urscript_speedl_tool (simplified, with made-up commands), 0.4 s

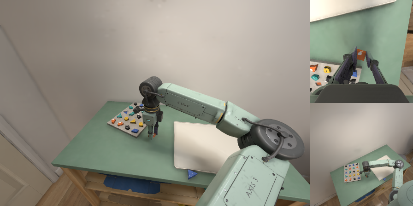R -13 422 382, 0 100 0, -32 0 -95, 24. Base. Camera 492, 0 54 84, 100 0 0

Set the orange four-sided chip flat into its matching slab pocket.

speedl(in_tool([-0.078, -0.091, -0.001, 0.00, 0.00, -0.74]), a=5)
rq_move(217)
set_base([0.000, 0.000, 0.000])
